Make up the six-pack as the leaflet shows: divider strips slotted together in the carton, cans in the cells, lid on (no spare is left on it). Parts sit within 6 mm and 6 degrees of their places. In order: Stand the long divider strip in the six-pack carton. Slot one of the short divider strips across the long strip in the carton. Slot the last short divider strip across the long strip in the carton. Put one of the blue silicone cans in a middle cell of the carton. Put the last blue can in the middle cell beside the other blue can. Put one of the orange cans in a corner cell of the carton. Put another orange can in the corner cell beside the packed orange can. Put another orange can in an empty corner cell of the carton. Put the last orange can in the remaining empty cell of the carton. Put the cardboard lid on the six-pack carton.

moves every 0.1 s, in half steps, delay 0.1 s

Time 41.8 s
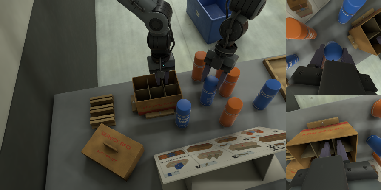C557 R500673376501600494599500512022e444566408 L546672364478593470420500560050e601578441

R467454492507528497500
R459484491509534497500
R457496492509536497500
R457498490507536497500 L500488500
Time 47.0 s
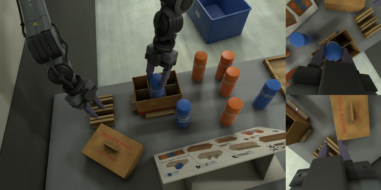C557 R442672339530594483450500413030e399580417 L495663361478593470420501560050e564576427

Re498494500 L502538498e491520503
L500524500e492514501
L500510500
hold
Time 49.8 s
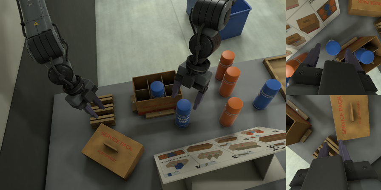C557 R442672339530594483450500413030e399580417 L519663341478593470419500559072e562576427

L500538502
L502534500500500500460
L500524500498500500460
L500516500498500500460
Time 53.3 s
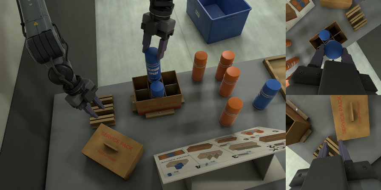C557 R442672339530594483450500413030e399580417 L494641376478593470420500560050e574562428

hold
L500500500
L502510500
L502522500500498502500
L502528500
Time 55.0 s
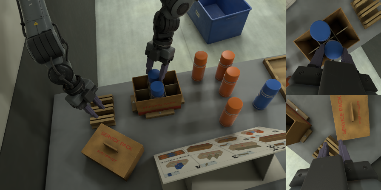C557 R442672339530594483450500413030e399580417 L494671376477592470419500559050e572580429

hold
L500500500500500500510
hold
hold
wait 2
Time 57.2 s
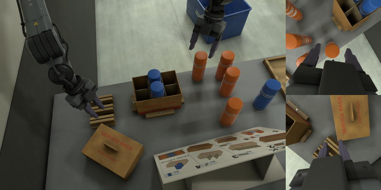C557 R442672339530594483450500413030e399580417 L540662395478593470420500560072e616571451

hold
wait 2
L498516498
L498534498
L498538502
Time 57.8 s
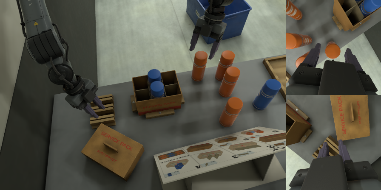C557 R442672339530594483450500413030e399580417 L540667395478593470420500560072e615573450

L500532502500500500460
L500524500500500500460
L500516500500500500460
L500508500
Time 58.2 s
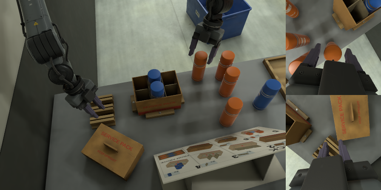C557 R442672339530594483450500413030e399580417 L540672395478593470420500560059e614576450

L500502500500500500460
L500500500500500500490
L500500500500500500490
L500500500500500500490
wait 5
L500476500
L500448500
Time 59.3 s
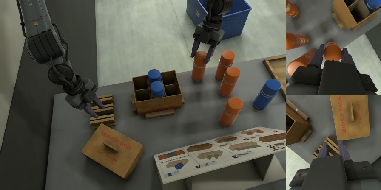C557 R442672339530594483450500413030e399580417 L540672395478593471420500560051e614575450

L500420498e510452502
L500402498
L495396495
L485398493
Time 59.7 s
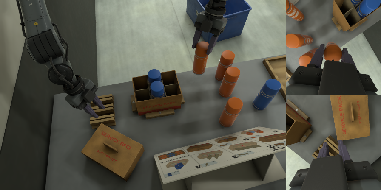C557 R442672339530594483450500413030e399580417 L539650395478593470420500560051e616565451

L462410485e472448475
L437426477
L418448469
L407468465
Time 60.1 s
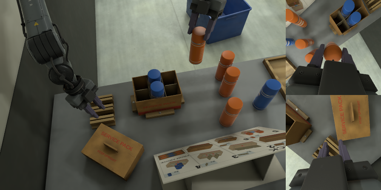C557 R442672339530594483450500413030e399580417 L527634390478593471420500560051e607556443

L403480463498498500500
L403482463e407486449
L403482463e408484458
L405482463e403492463
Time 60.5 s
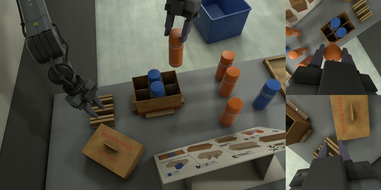C557 R442672339530594483450500413030e399579417 L508630383478593470419500559051e587553432

L403484465e406492471
L405486465e401492477
L410492466e403498483
L422506470e413508489
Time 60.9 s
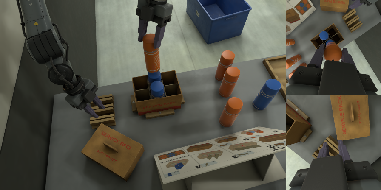C557 R442672339530594483450500413030e399579417 L487627375478593470419500559051e565552427

L452534482e448518495
L483556493
L500558500
L502546500
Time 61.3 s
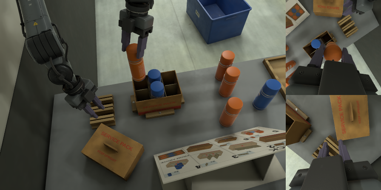C557 R442672339530594483450500413030e399580417 L478636372478593470419500559051e557558426

L502524498
hold
L502498500
hold
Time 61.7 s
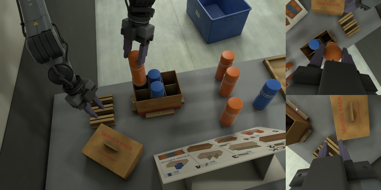C557 R442672339530594483450500413030e399580417 L478641372478593470419500559051e557560426

L500500500
L500508500
L502518500502502500500
L500524500
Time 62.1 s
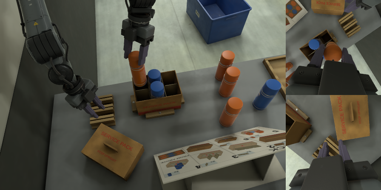C557 R442672339530594483450500413030e399580417 L478643372478593470420500560051e557561426

L500530500
L500542502
L500554500
L500568500e493534503
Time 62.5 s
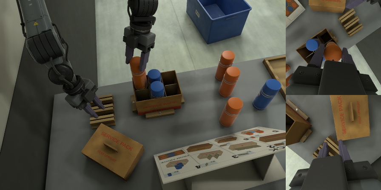C557 R442672339530594483450500413030e399580417 L478652372478593471420500560051e556567426

L500574502e493538505
L500568500e489538504
L500556500e489532504
L500538500e497522506
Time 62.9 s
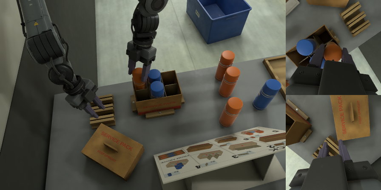C557 R442672339530594483450500413030e399580417 L478668372478593471420500560051e553575427

L500524500e497514504
Le500506502
L500502500
hold
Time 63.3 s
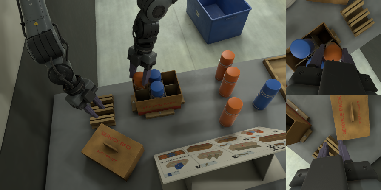C557 R442672339530594483450500413030e399580417 L478671372478593471420500560051e553577427

hold
L500500500500500502510
L500500500500500502509
L500500500500500500500
hold
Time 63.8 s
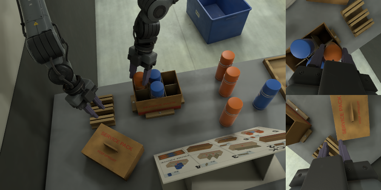C557 R442672339530594483450500413030e399580417 L478671372477593470420499560055e553577427

L500496500
L500476500
L504456501500500500512
L524444500
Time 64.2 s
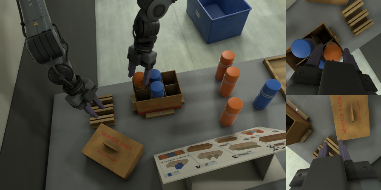C557 R442672339530594483450500413030e399580417 L478667372477593470420499560060e555575427

L549446498e553458497
L577468499
L593494502500500500500
L599506503
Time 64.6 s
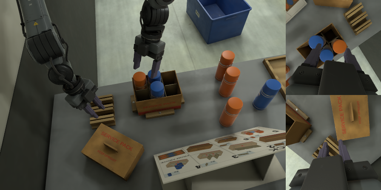C557 R442672339530594483450500413030e399580417 L494659372477593470420500560072e570569427

L599506501e586490521
L601506501e581488524
L601504501e576492528
L599506501e572494531
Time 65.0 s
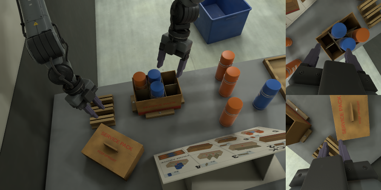C557 R442672339530594483450500413030e399580417 L516660372477593470420500560072e589567432

L600506499
L599506501
L599506503
L599506501e558496541
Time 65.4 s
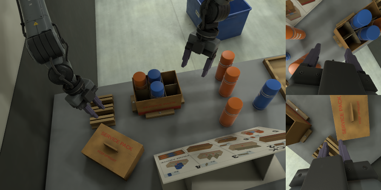C557 R442672339530594483450500413030e399580417 L535661372477593470420499560072e603567440

L602506499e552492540
L597504501498500500500e546494537
L591502502e542492538
L571504500
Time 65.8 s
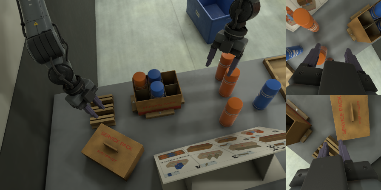C557 R442672339530594483450500413030e399579417 L560662372477592469420500560072e614565449

L547504498
L522502500
L506500501
hold
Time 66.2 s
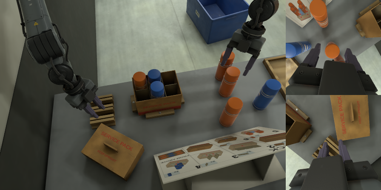C557 R442672339530594483450500413030e399580417 L566662372477592469420500560072e617565451

hold
L500516500
L500534502502498498500
L500540502
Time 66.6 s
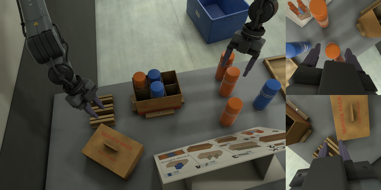C557 R442672339530594483450500413030e399580417 L566666373478593470419500559072e616567451

L500534500500500500460
L502524500500500500460
L500516500500500500460
hold
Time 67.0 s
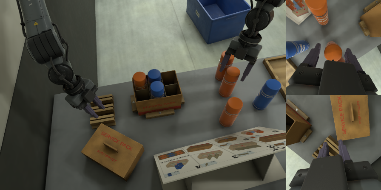C557 R442672339530594483450500413030e399579417 L566672373478593470419500559066e614571450

L500502500500500500460
L500498500500500500460
L500498500498500500490
L500498500498500500490
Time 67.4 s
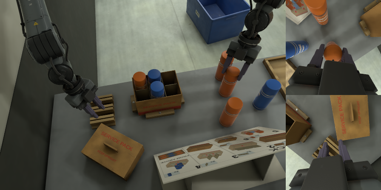C557 R442672339530594483450500413030e399580417 L566672373478593470419500559051e615571450

L500500498500500500490
hold
hold
L500498500
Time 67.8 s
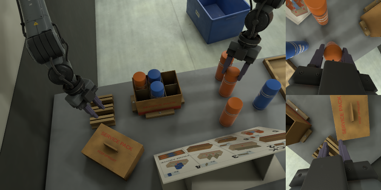C557 R442672339530594483450500413030e399579417 L566672373478593470420500559051e614571450

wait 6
L500498500
hold
hold
L500474500
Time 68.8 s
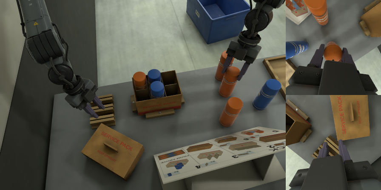C557 R442672339530594483450500413030e399580417 L566672373478593470419500559051e615571450

L500446500e511468508
L502422498e513456508
L500406500e514450513
L494398499e507446509
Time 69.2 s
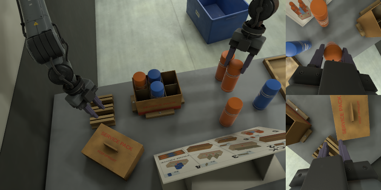C557 R442672339530594483450500413030e399579417 L566653373478593470419500559051e617562452

L487400496
L463412493
L437426487
L416450483
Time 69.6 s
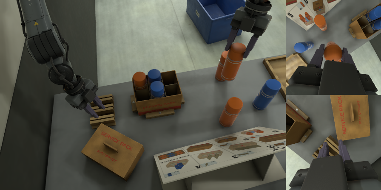C557 R442672339530594483450500413030e399579417 L558637371478593470419500559051e615553451

L403472483e445484454
L400484482e436488450
L398486480e431492451
L400486480e431494455
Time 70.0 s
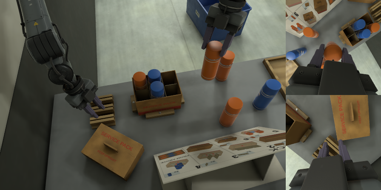C557 R442672339530594483450500413030e399580417 L536632367478593470419500559051e601550440

L400488482e426494459
L400488482
L400486480
L400486480
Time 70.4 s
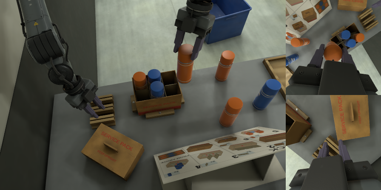C557 R442672339530594483450500413030e399580417 L514629363478593470419500559051e584550432

L400488482
L400488482e404496479
L400488482e403492487
L408496482
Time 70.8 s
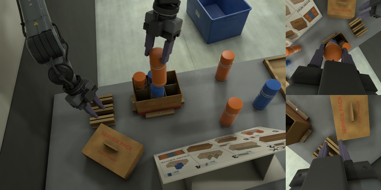C557 R442672339530594483450500413030e399580417 L489627359478593470419500559051e563549427

L421510486
L455536492
L484556497
L500558498
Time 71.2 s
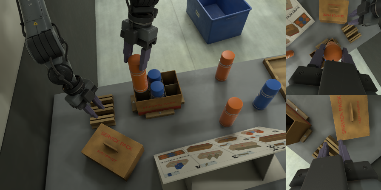C557 R442672339530594483450500413030e399580417 L480634358478593470419500559051e550555426

L500544500
L500522500
L502506500
hold
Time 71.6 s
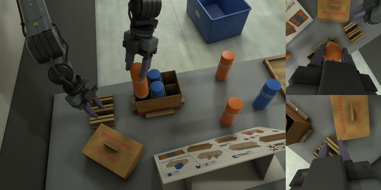C557 R442672339530594483450500413030e399580417 L480641358478593470419500559051e550559426

hold
L498510500
L498522500500502500500
L500528502
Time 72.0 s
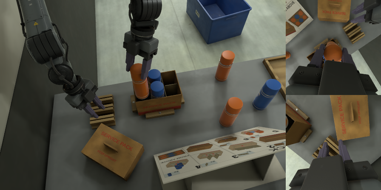C557 R442672339530594483450500413030e399580417 L480643358478593470420500560051e549560426

L502532500e498514498
L500542500e492520499
L500554500e492532501
L500566500e487538502
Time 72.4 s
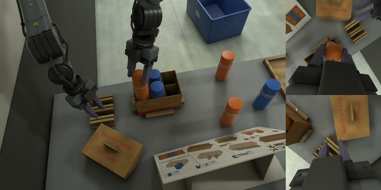C557 R442672339530594483450500413030e399580417 L480653358478593470420500560051e548565426

L500572500
L498566500500500502500
L502558500
L502540500
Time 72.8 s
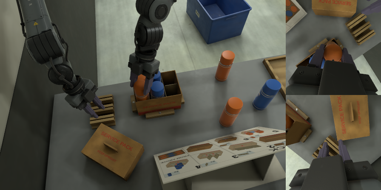C557 R442672339530594483450500413030e399580417 L480668358477593470420499560051e545575427

L498524500
L500510500
hold
hold
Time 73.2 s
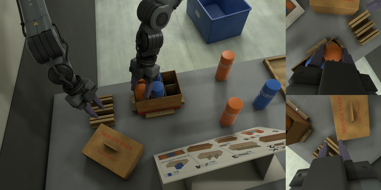C557 R442672339530594483450500413030e399579417 L480671358477593470420499560051e544577428

L500500500
L500502500500500500510
hold
L500500500
hold
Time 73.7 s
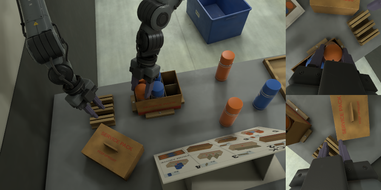C557 R442672339530594483450500413030e399579417 L480671358477593470420499560051e544577428

hold
hold
L500496500
L500476500
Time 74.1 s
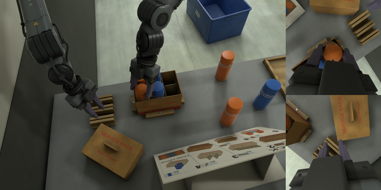C557 R442672339530594483450500413030e399580417 L480671358477593470420499560061e544577428

L504452501500500500512
L527442511e549454488
L553448523e579452489
L579472534e600466497
